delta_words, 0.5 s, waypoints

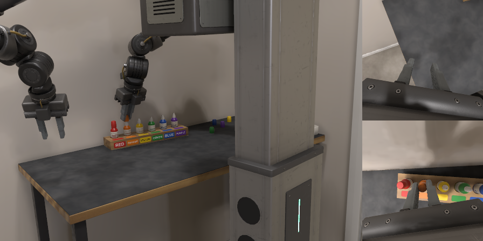R -223 316 1436, -29 91 29, 70 0 72, 18. L -378 277 1069, -2 93 37, 100 0 6, 38. Base. Camera 425, -1 23 97, 100 4 0

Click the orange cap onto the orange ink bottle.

R down 14 tipaway 0 close 17 L right 0 tipaway 0 B500500500
